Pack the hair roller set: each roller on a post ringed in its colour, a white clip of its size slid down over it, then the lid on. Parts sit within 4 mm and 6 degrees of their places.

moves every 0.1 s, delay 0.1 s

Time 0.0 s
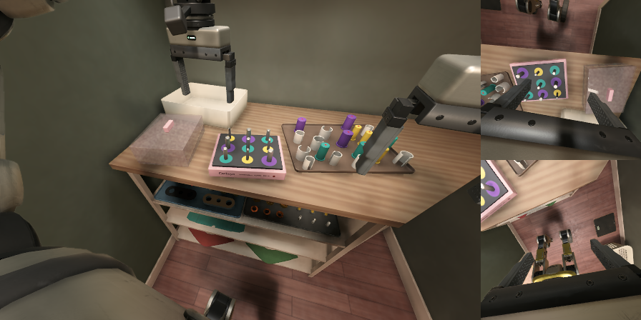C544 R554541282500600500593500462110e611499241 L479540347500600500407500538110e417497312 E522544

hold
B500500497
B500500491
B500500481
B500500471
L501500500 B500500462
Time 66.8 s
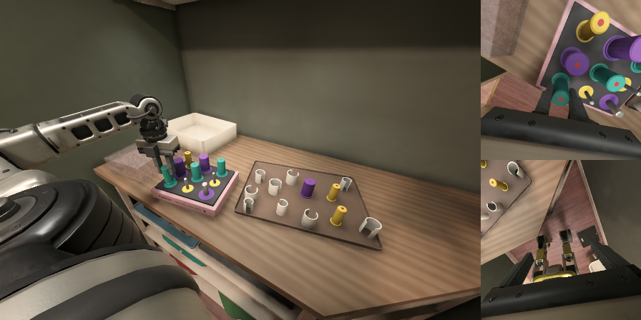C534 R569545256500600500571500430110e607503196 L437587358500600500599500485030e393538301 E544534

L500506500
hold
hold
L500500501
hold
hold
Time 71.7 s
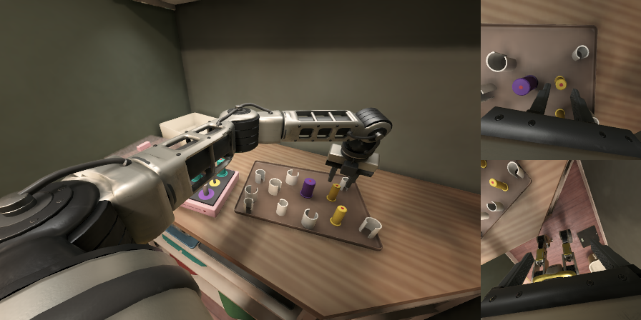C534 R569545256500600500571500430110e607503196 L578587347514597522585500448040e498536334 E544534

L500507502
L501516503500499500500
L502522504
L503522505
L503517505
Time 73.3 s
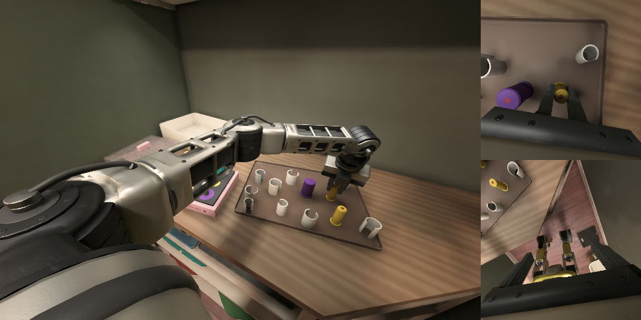C534 R569545256500600500571500430110e607503196 L579598350513597522586500448024e500540332 E544534

L497465500
L492457500
L478459502
L463468503
L453480505
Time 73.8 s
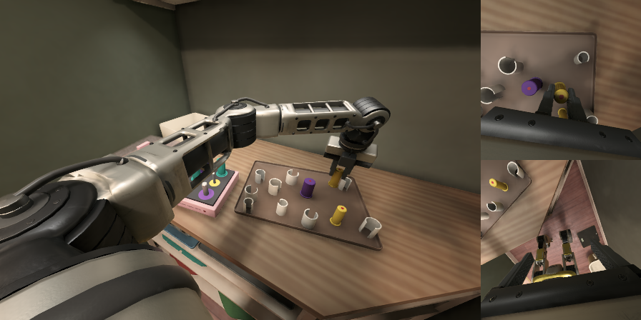C534 R569545256500600500571500430110e607503196 L574580350514597522586500448024e495533336 E544534

L449490505
L447494505
L446494504500500501500e448495508
L447494504
L447495505
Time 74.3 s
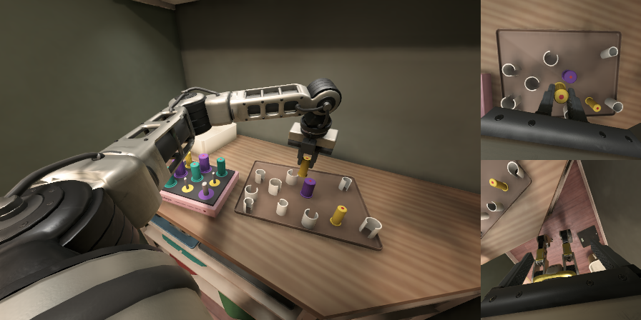C534 R569544256500600500571500430110e607502196 L544572353514596523585500448024e462529344 E544534

L447495505
L446494505
L447494504
L448494504
L448494505
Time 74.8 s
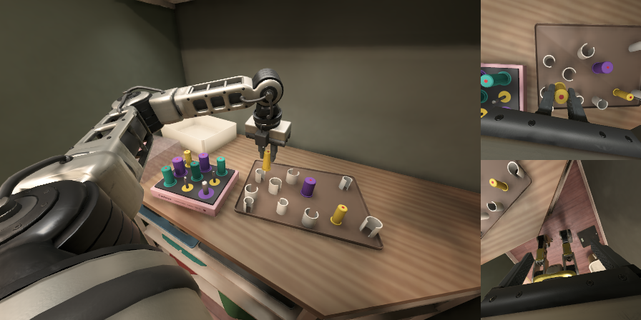C534 R569544256500600500571500430110e607502196 L515568356514596523585500448024e434530339 E544534

L447495505
L447495504e455502474
L448495504
L454498504
L462502503
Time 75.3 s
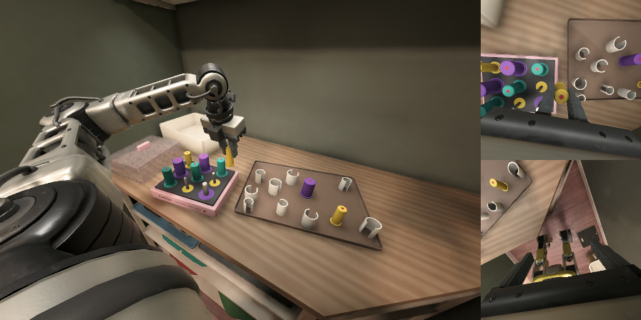C534 R569545256500600500571500430110e607503196 L486567358514597522586500448024e410534325 E544534

L475505502
L488507501
L496506501
hold
hold
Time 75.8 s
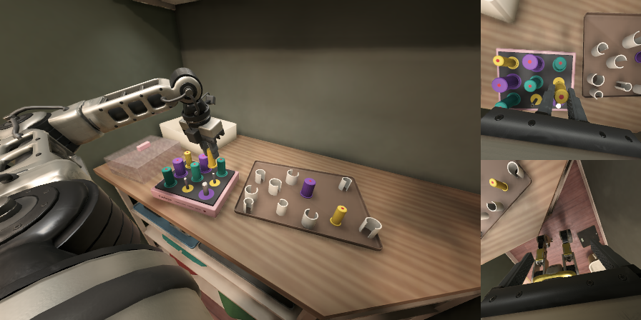C534 R569545256500600500571500430110e607503196 L476569359513597522585500448024e405535319 E544534

hold
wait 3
L500506500
L500513500
L500516500
L500517500
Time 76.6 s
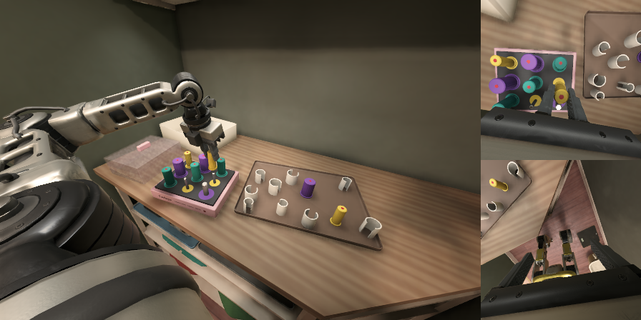C534 R569545256500600500571500430110e607503196 L477573359513597522585500448024e405535319 E544534

L500518499500500499500
L499519499
L500521500
L500522500
L500517500
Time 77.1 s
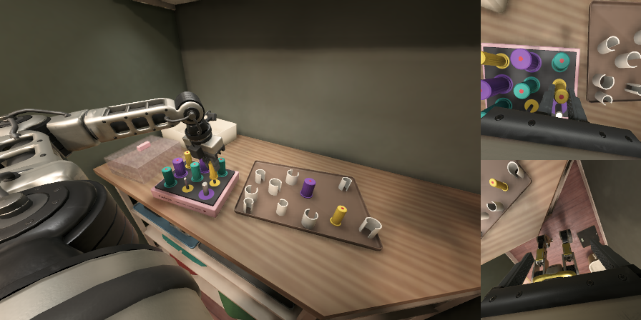C534 R569545256500600500571500430110e607503196 L477584359514597522585500448024e403535317 E544534

L499512500
hold
L500502500
hold
hold
L500500500
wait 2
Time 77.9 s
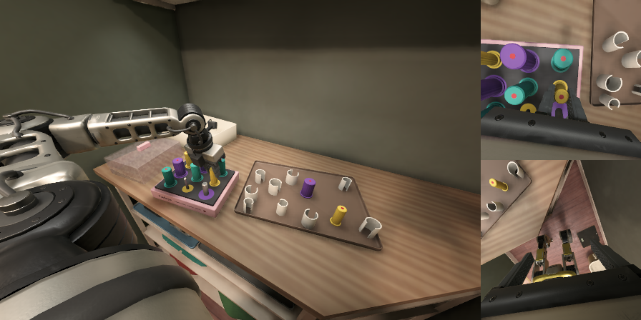C534 R569545256500600500571500430110e607503196 L477587359514597522586500448024e403535317 E544534

hold
L500500500500500500510
hold
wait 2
L500497500
L500488500
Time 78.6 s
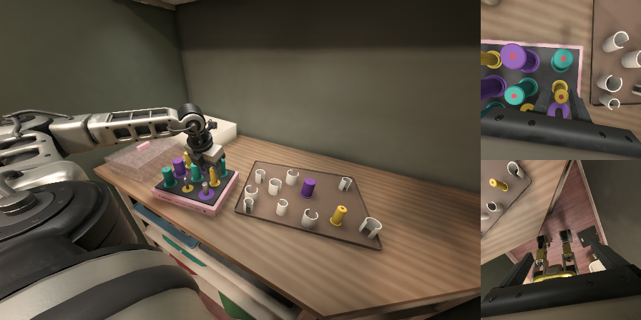C534 R569545256500600500571500430110e607503196 L476587359514597522586500448034e403535317 E544534

L501476500
L505464499499500501500
L514461496
L529471490498500501500
L541485486497500502507
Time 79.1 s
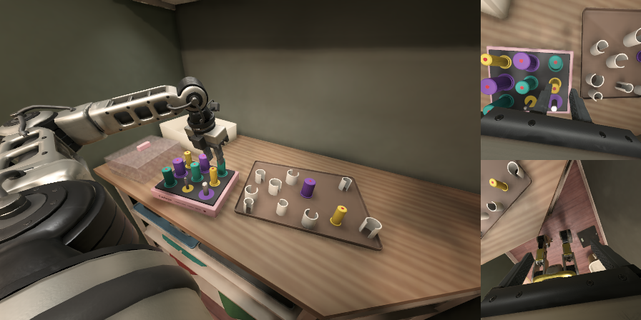C534 R569545256500600500571500430110e607503196 L483571357513597520585499448034e409534324 E544534

L547498484497500503500
L548506483496500502500
L548509483496500502500e546496525
L548509483496500502500
L549508483497500502500
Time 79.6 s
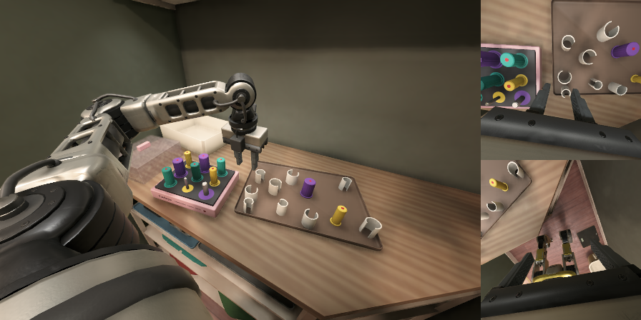C534 R569544256500600500571500430110e607503196 L509572348508599514586500448041e434532339 E544534

L549509483497500502500
L548509483496500502500
L548509483496500501500
L548508483497501501500
L548508483497501502500
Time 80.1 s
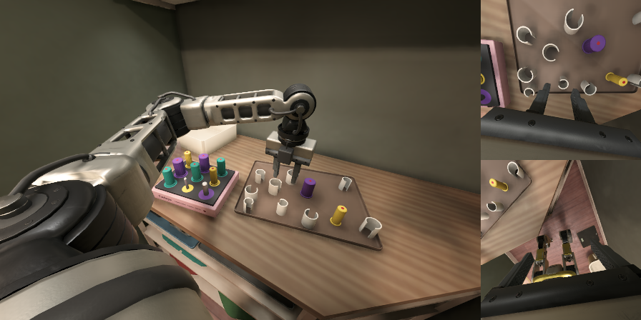C534 R569544256500600500571500430110e607503196 L536577338504600507585500448041e463533344 E544534

L548508483496500502500e550500494
L548509484496500502500e549500490
L548509484497500501500e549500486
L546510484498500501500e546503483
L539511487
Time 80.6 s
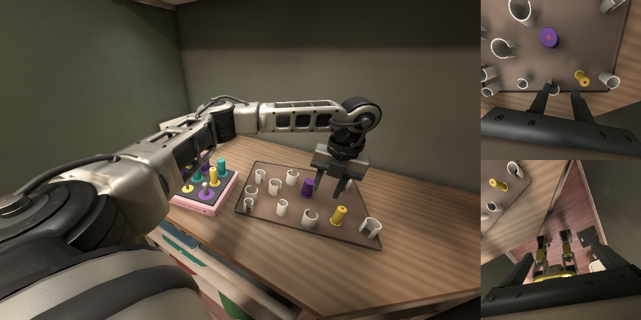C534 R569545256500600500571500430110e607503196 L560582329500600501585500448041e486533339 E544534

L529513491
L516513495500500499500
L507509498
L502504500
hold
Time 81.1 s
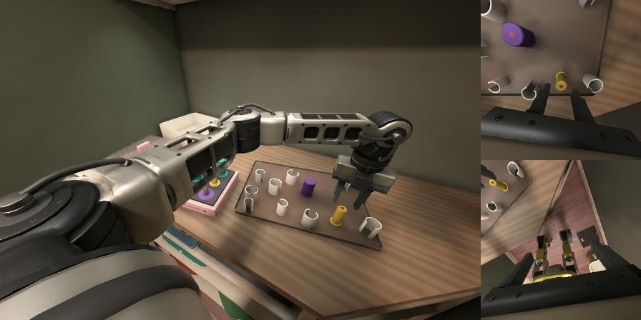C534 R569544256500600500571500430110e607503196 L571588326500600500586500448041e499536333 E544534

hold
hold
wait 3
L500508500
L500516500
L500521501
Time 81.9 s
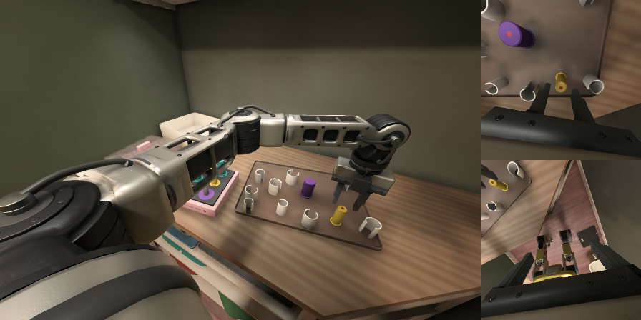C534 R569544256500600500571500430110e607503196 L571591326500600500585500448041e499538333 E544534

L500521501
L500517499
L500511500
L500505500
hold
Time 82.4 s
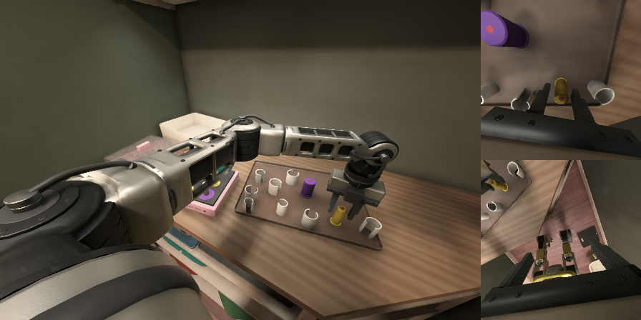C534 R569544256500600500571500430110e607503196 L571599326500600500585500448041e499541333 E544534

hold
L500500500500500500480
hold
hold
hold
L500498500
